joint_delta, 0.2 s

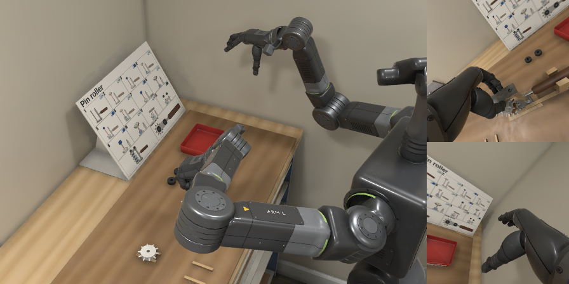R joints 67 13 -17 100 14 -102 19, 597 -182 331, 38 -1 -92, 92 0 38, 96, tips 15 -12 123, 21 106 124, 4 106 125, -13 107 122, -28 104 102. L joints 119 48 -117 121 65 -75 93, 464 203 155, 0 0 -100, -96 -27 0, 21, tips 15 -29 124, 23 -65 125, 7 -65 124, -10 -40 59, -21 -40 53. Torso joints 318. Base. Camera -148 914 1100, 47 -61 -64, -78 -62 1

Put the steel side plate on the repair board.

Rt500500500i500500500r500500500 L507500506498511495492485t502479493i499511497m499510496r500499498l500500499 B500500500
